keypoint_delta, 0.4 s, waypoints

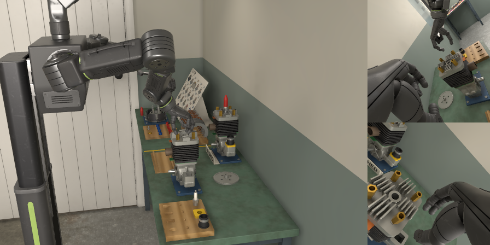R -15 520 1353, 2 100 1, 96 -2 27, 33, tips 12 16 104, 20 61 105, 5 63 105, -8 34 55, -18 33 50. L -83 463 1632, 17 95 -26, -51 31 80, 18, tips 14 -18 90, 14 -60 91, 5 -36 62, -8 -34 55, -18 -32 50. Base. Camera 776, -1 34 94, 100 2 0

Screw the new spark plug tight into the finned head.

R521527437514500481482501519t501501500i500501500m500499501r500500501l500500501 L500500500498501504502498496t500500500i500500500m500500500r500500500l501500500 B500500500
